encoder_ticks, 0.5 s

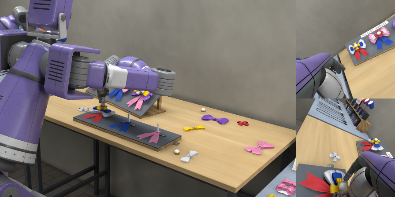R joints 108 35 -87 123 59 -60 33, 424 38 80, 0 0 -100, 51 86 0, 16, tips 15 25 124, 15 69 126, 6 44 71, -10 40 65. L joints 27 72 43 129 80 -99 26, 388 381 249, 0 0 -100, -100 0 0, 96, tips 15 12 123, 21 -106 124, 4 -106 125, -13 -107 122. Torso joints 368. Base. Camera -835 -1191 690, 75 58 -32, 62 -79 3
3277,2444,1058,3448,2724,1366,2428,16,15,25,124,15,69,126,6,44,71,-10,40,65,2353,2865,2539,3517,2956,921,2344,96,15,12,123,21,-106,124,4,-106,125,-13,-107,122,368,0,0,2048

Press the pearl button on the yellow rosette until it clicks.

3289,2444,1069,3448,2744,1357,2425,7,15,30,124,16,62,126,6,43,74,-10,40,66,2353,2865,2539,3517,2956,921,2344,96,15,12,123,21,-106,124,4,-106,125,-13,-107,122,368,0,0,2048
